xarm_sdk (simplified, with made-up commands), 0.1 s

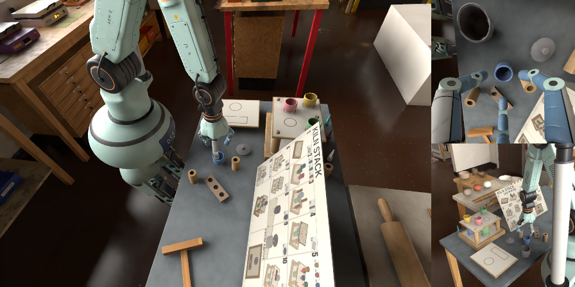R 301 -66 92, 0 0 -100, 94 -35 0, 62, tips 0 -39 147, 34 19 146, -34 19 147. Base. Camera 438 -554 705, -18 62 -76, 98 18 -9
arm.set_servo_cartesian([301.1, -65.7, 92.5, -179.7, 0.1, 69.2])
arm.set_gripper_position(370)
arm.move_thumb(0.0, -38.8, 146.7)
arm.move_index(34.0, 19.2, 146.3)
arm.move_middle(-33.6, 19.5, 146.6)
base.move(0.0, 0.0, 0.0)

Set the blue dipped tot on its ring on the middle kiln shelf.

arm.set_servo_cartesian([301.1, -65.7, 79.5, -179.8, 0.1, 69.3])
arm.set_gripper_position(371)
arm.move_thumb(0.0, -38.9, 146.7)
arm.move_index(34.1, 19.2, 146.2)
arm.move_middle(-33.8, 19.1, 146.6)
base.move(0.1, 0.0, 0.0)
